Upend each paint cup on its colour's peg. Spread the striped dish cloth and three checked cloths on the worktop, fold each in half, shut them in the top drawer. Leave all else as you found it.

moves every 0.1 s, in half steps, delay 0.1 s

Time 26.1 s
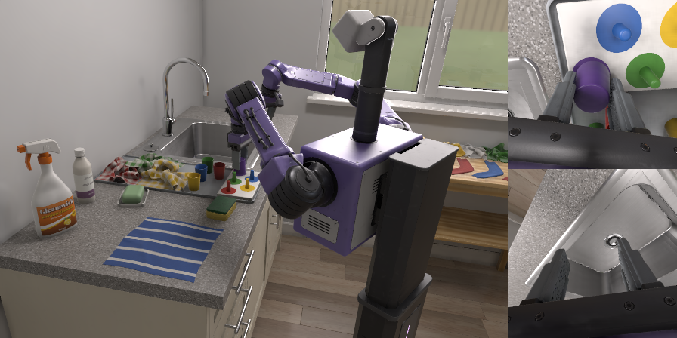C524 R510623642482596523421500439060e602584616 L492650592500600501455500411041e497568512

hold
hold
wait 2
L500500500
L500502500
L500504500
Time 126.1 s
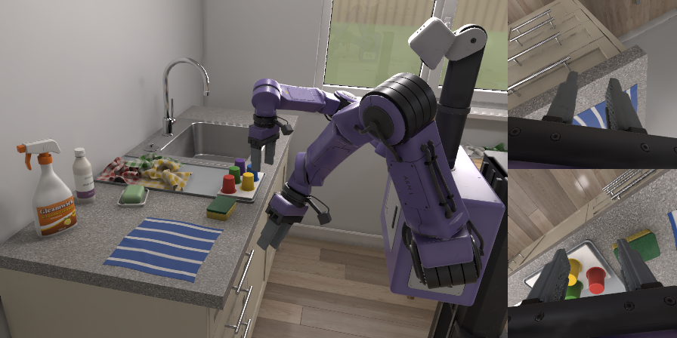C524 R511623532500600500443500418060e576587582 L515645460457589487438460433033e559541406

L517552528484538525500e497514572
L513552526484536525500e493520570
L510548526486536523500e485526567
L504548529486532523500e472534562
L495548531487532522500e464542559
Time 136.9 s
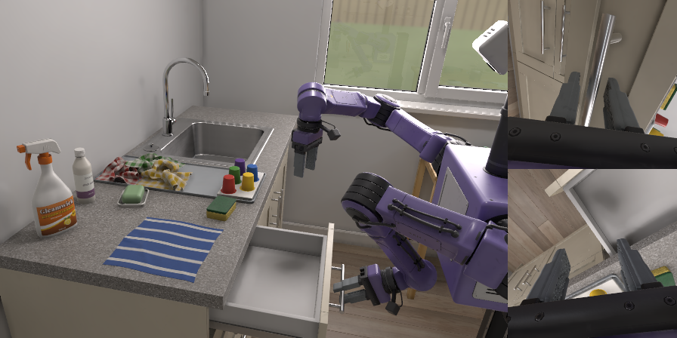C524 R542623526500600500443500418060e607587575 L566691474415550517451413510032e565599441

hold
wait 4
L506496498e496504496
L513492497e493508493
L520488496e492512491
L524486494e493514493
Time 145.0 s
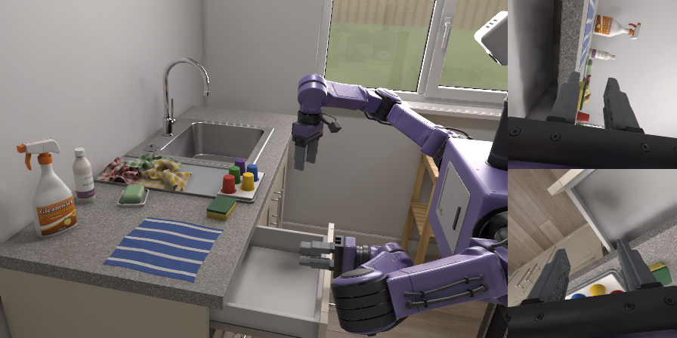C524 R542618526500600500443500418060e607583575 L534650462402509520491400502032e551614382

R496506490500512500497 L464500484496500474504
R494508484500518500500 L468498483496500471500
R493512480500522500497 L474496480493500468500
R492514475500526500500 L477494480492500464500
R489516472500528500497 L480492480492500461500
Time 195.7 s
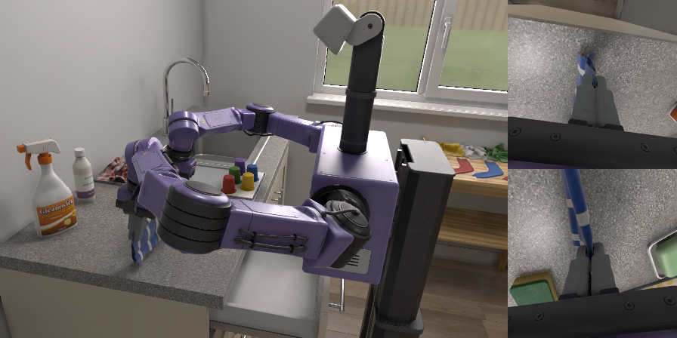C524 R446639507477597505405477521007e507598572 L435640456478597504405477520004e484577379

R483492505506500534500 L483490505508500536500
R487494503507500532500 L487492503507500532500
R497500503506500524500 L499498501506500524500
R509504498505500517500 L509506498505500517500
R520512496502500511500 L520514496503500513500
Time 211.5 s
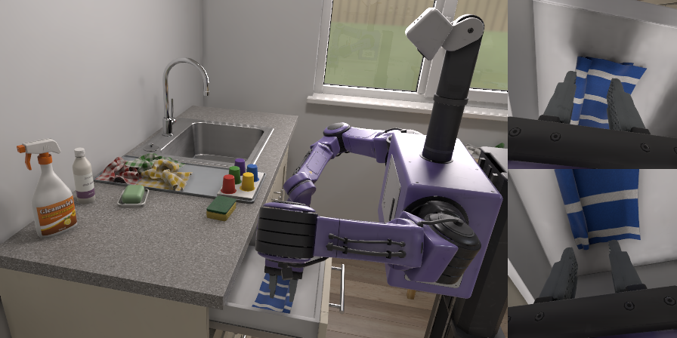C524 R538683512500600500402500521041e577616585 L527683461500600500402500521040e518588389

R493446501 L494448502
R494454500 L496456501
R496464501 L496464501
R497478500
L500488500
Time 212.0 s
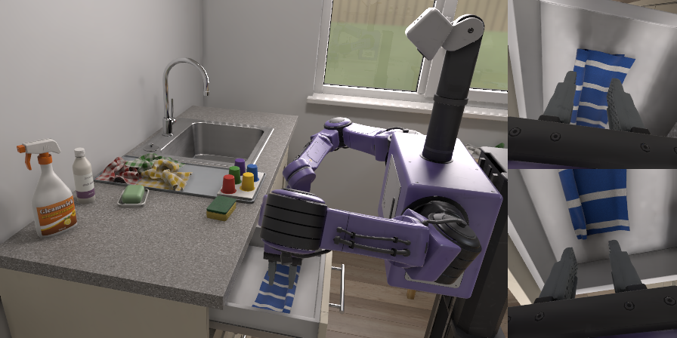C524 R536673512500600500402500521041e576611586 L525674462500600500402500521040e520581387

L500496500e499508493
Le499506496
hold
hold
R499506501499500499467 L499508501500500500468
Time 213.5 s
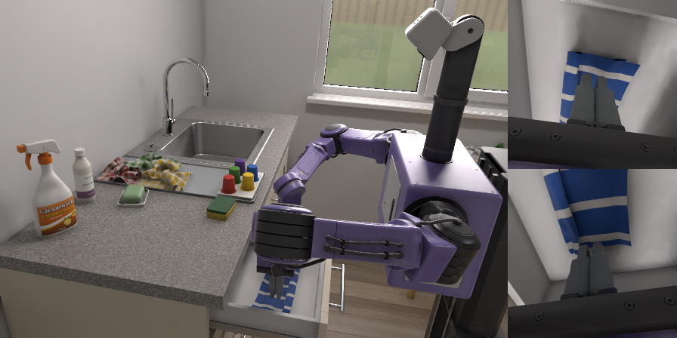C524 R533686512505600499402506521005e574616583 L523686463505600499402505521006e518590390

R499534501 L499534501
R499532501 L500532500
R500530500 L500530500
R500526500 L500526500
R500522500 L500522500
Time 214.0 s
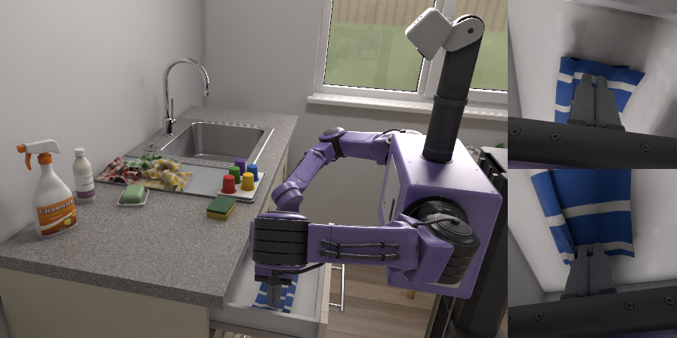C524 R533693512506600498402506521005e573619582 L522693464506600499402506521006e517594393

R500514500 L500514500
hold
hold
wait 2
R500502500
hold
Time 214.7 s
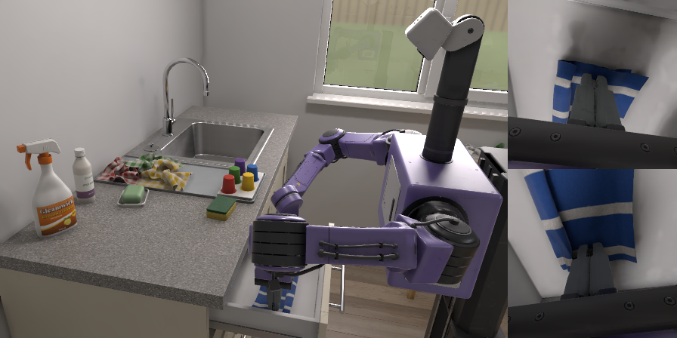C524 R533696512506600498402506521005e573621581 L522696464506600499402506521006e517596393

R500504500 L500502500
R501504499
hold
R501504499500500500509 L501500499500500500508
R504504499 L504500499
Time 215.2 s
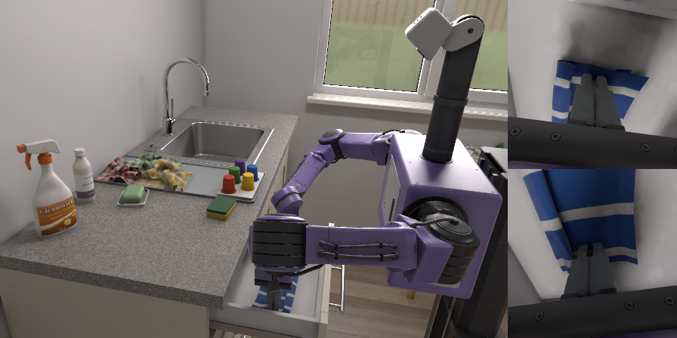C524 R533696512506600498402506521005e573621581 L522696464506600499402506521006e517596393

R507504499500500500508 L509500498500500500512
R511504498 L511500498
R511504498500500500508 L511500498500500500508
R513504497 L511502498
R511504498500502500508 L511502498500500500508
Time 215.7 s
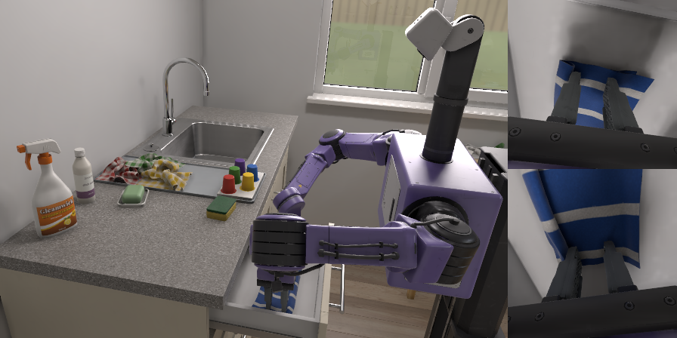C524 R534697511505600498402506521030e574621582 L524696463506600499402506521030e517596393

R514504498 L513502497
R514504498500500500508 L511500498500500500508
R514504498 L511500498
R513504499501500499508 L511500498500500500508
R513504499 L513502497
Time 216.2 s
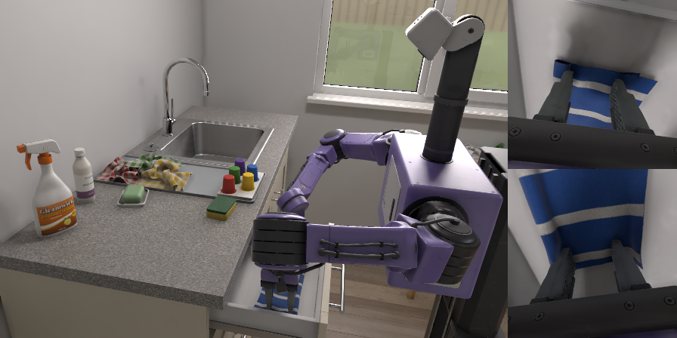C524 R537697511505600498402505521054e575621582 L526696463506600499402506521055e517595393

R511504498500500497508 L513502497500500500508
R513504497 L511502498
R513502497 L510500499
R511502498499500499500 L507500499
hold
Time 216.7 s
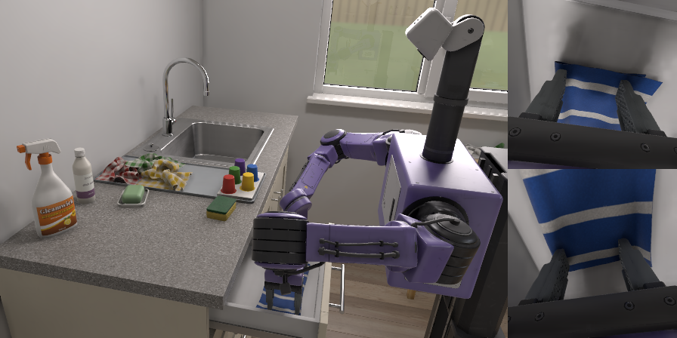C524 R539697510505600499402505521062e575621582 L529697462506600499402506521062e517595394

hold
L500502500
hold
hold
hold
hold
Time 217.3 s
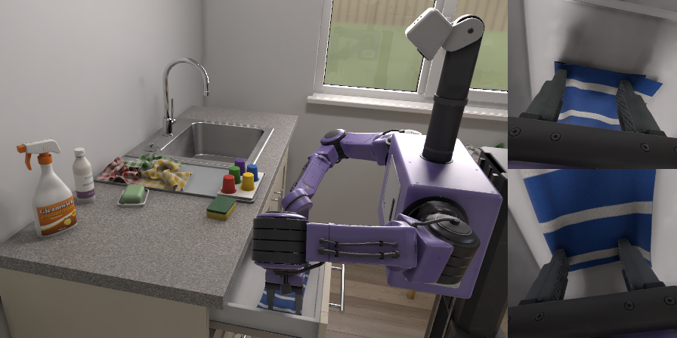C524 R540697510505600499402505521062e575621583 L529697462506600499402506521062e517595394

R500492500 L500488500501500501500
R500478500500500500500 L499474501
R497462500 L497456500501500504500
R496448501500500503500 L496446501
R494438502501500504500 L496434501500500506500e508458482
R494430502501500504500 L494428502
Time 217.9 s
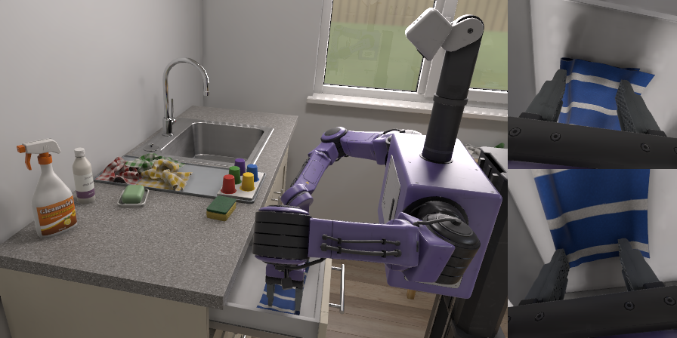C524 R539692510505600499402505521062e575619583 L529691462504600500402504521062e517591392

R494424500501500504500 L493422501501500504500
R493420501501500504500 L493422501501500504500
R493420501 L493422501501500504500e517454480
R493420504501500501470 L493426501500500503488e517460483
R492418509501500501500 L489430494500500503500e517466477
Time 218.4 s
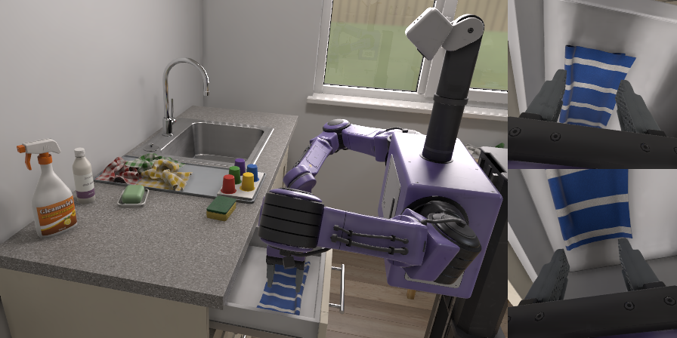C524 R538677511501600499402501521062e576612585 L527676463501600500402501521062e520581389

R492414521 L484432488e519468470
R492410534 L476432479e522472462
R492406545 L472432471
R491406553 L465432464
R488406559 L463430458
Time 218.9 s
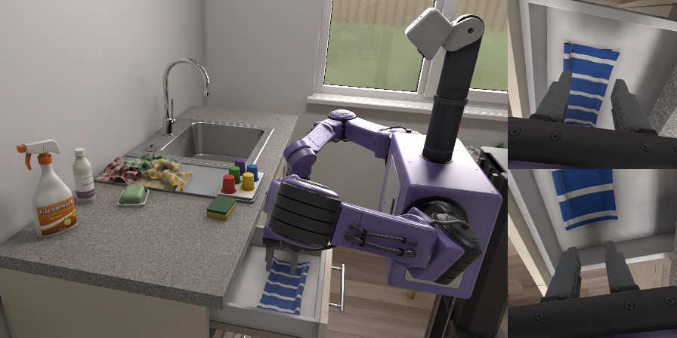C524 R536659516500600500402500521032e579604588 L524661460499600501402499521050e524575382

R485414561 L459430454
R482424564 L456428451e532488445
R473440569e532486512 L454430448
R459456577e528488510 L454432448
R444466587e519492507 L454434448
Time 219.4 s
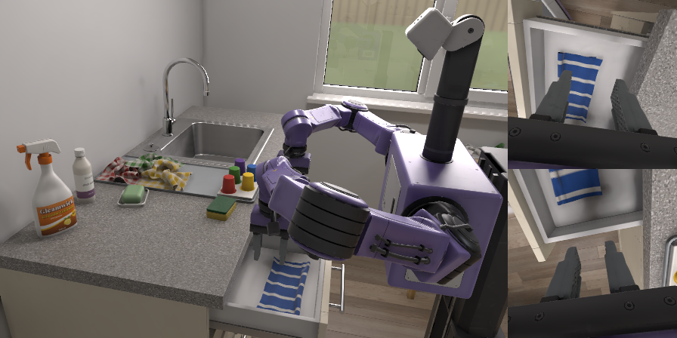C524 R533642528500600500402500521032e588596591 L515646450500600501402499521050e531571370

R431470596e506490500 L455438449
R422472604 L456440451
R414474608 L460446452
R408476611 L463450455
R406476611 L467456460
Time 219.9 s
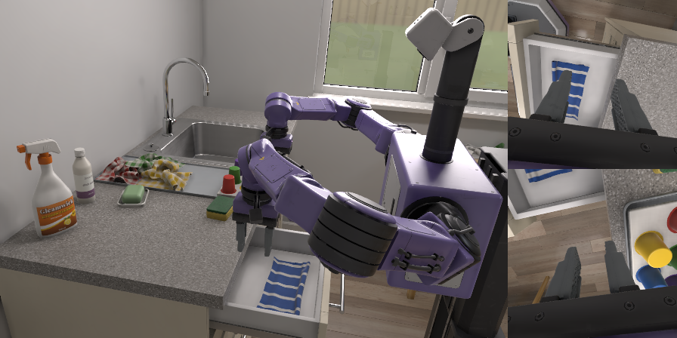C524 R519635548501600499402501521032e589594592 L506634440500600501402499521050e537570362

R406480608 L474464467
R410482604 L479470476
R416484596 L487480485
R424484586
R436488570
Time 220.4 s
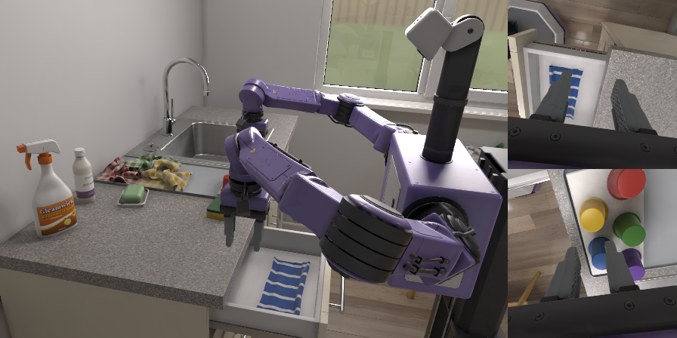C524 R501631570501600499402501521032e581590588 L500626434500600501402500521050e540569359

R450488555
R468494534
R483496517
hold
R499500501
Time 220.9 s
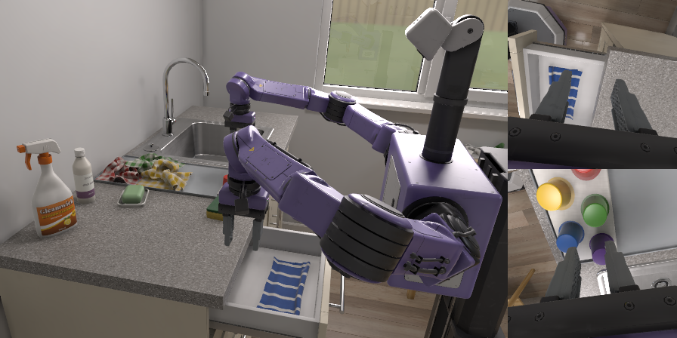C524 R491629581501600499402501521032e574588583 L500626433500600500402499521050e540569359

hold
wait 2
B501500500
B508500500
B521500500
B536500500
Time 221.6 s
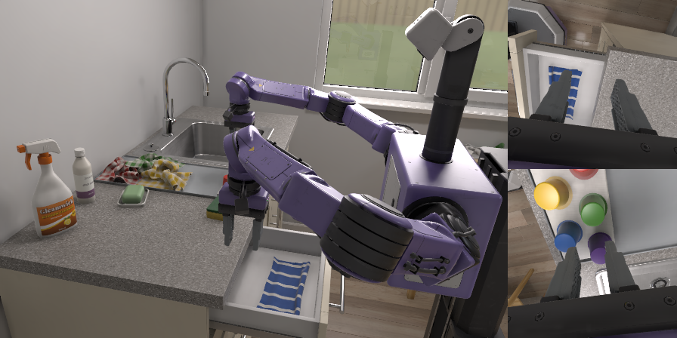C524 R491628581500600500402500521032e573588583 L500625433499600500402499521050e539569359

B549500500
B558500500
B561500500
B560500500
B554500500
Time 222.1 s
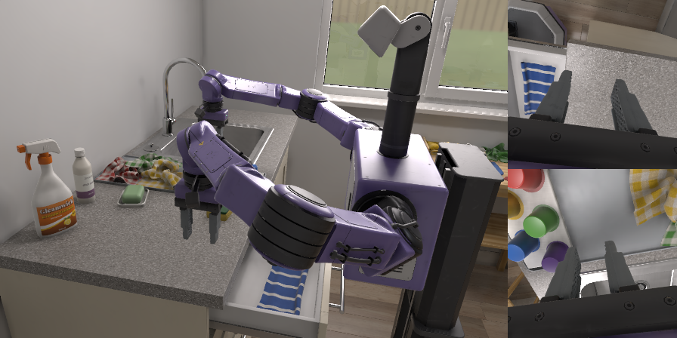C524 R465629586501600500402501521032e548588588 L474626438500600500402500521050e514569364

B545500500
B532500500
B518500500
hold
hold
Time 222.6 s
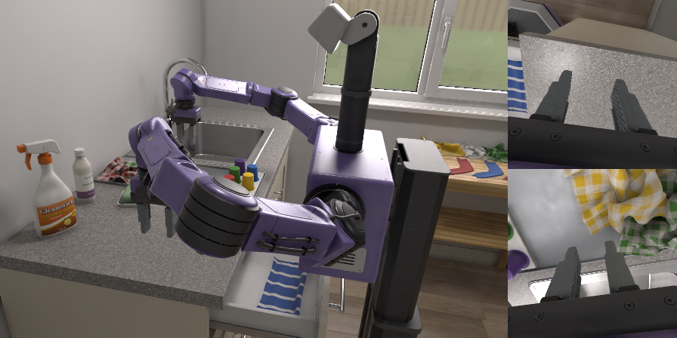C524 R444629590501600500402501521032e527588592 L453626443500600500402500521050e494569368

hold
hold
hold
R494520502500496500496
R494538505500494500500
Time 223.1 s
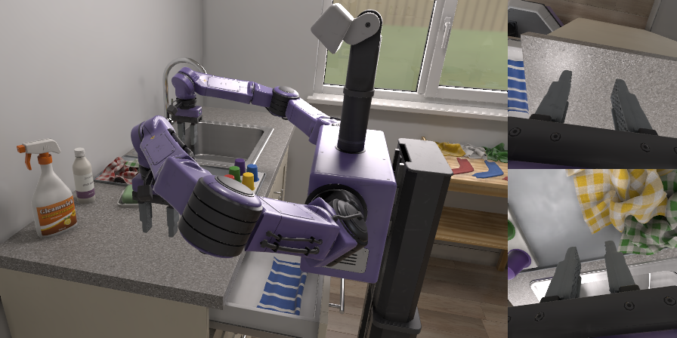C524 R445629590501600500402501521032e527588592 L454626442500600500402500521050e494569368

R491560508500490500500
R487576509500488500500
R485586510500486500500
R487584509499488501500
R493572507
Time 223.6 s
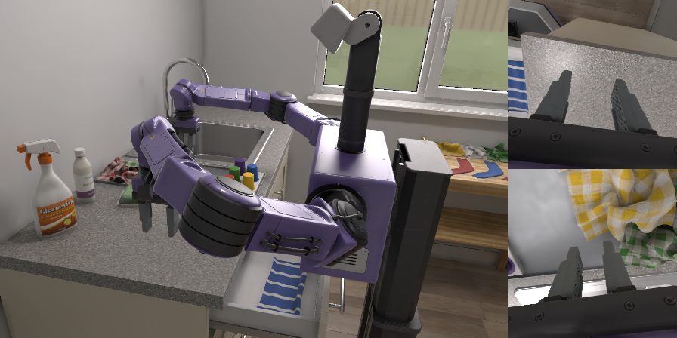C524 R443641592501600500401501515028e526593592 L454626442500600500402499521050e494569368

R499560501
R500552500
R500546500
R500540500
R500530500
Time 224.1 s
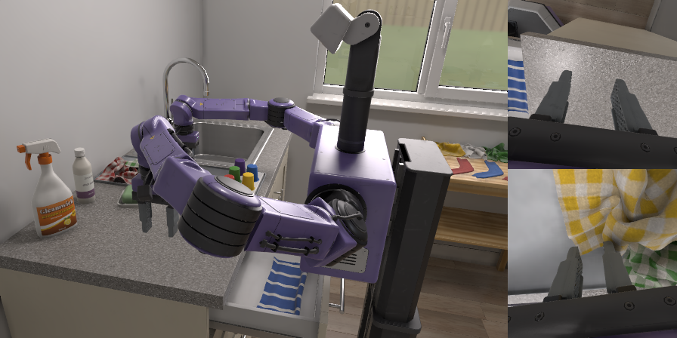C524 R442654592500600499401500512028e526598593 L454626442500600500402499521050e494569368

R501520499
hold
hold
hold
R503494500500500500497
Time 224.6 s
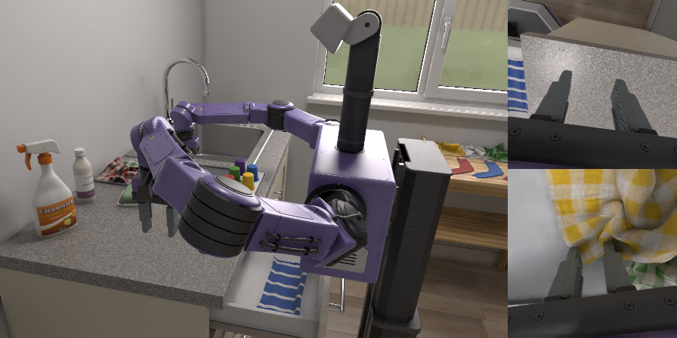C524 R442658592500600499401500512028e526600593 L454626442500600500402500521050e494569368

R507490502
R511484501503498500500
R514482501
R516482500
R516486500
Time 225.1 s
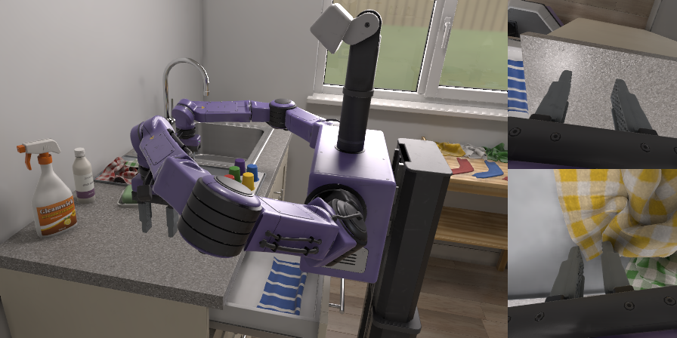C524 R444655592500600501401500511025e527599594 L454626442500600500402500521050e494569368

R513494499
R508504501
R506512500
R504518499
R504518499
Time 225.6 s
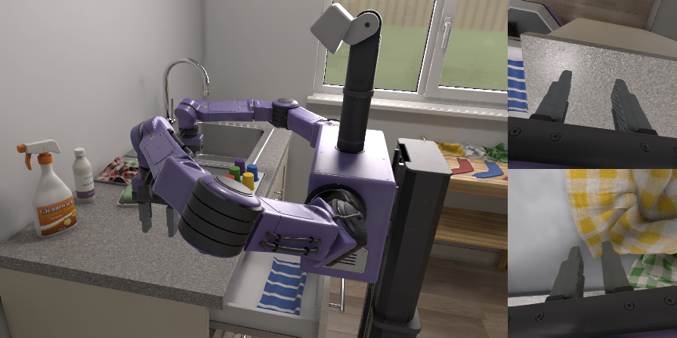C524 R446655592500600501401500511025e529598595 L454626442500600500402500521050e494569368

R501516499
R497512500
R491508502
R487506503
R486504502
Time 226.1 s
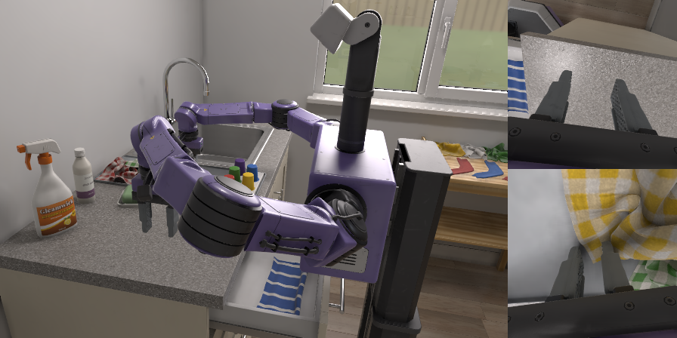C524 R445658592500600501401500511025e529599595 L454626442500600500402499521050e494569368

R490502501
hold
hold
hold
R497500500
R494500500499500501500
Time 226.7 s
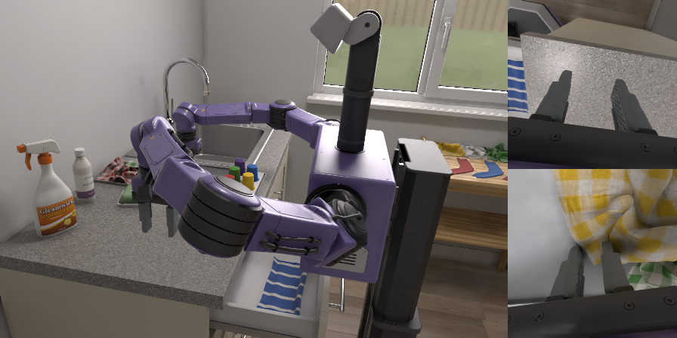C524 R444659593500600501401500511025e527600594 L454626442500600500402500521050e494569368

R493500498
R493500498499502501500
hold
hold
hold
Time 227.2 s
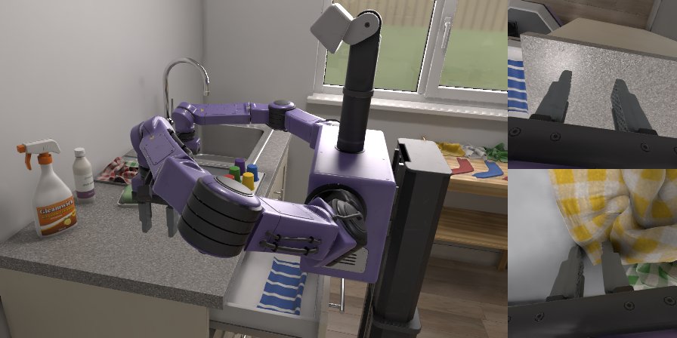C524 R443659592500600500401500512025e527600593 L454626442500600500402500521050e494569368

R500502500
R500504500
R500506500
R500508500
R500510500
hold
R500508500
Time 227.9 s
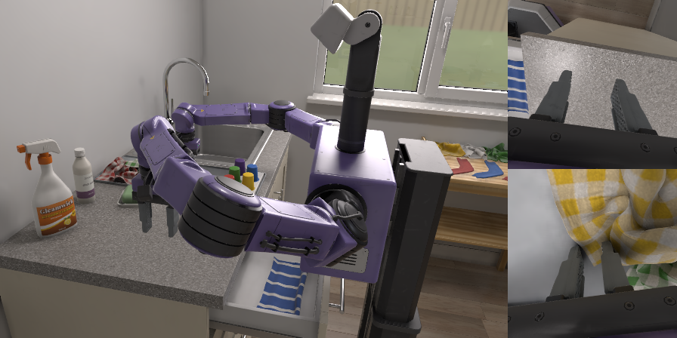C524 R442659592499600500401499512025e527600593 L454626442499600500402499521050e494569368

hold
R500508500499500499496
R497508500
R496508501500500497495
R496508501
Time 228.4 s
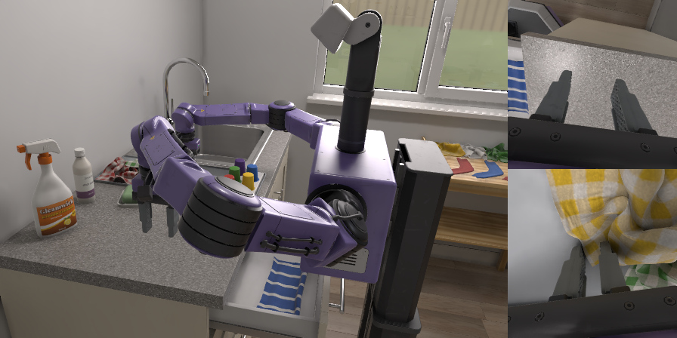C524 R442659592499600500401499512016e527600593 L454626442500600500402499521050e494569368

R496508501500500497495
R494508502
R494508502500500500494
R493508501500500500494
R493508501
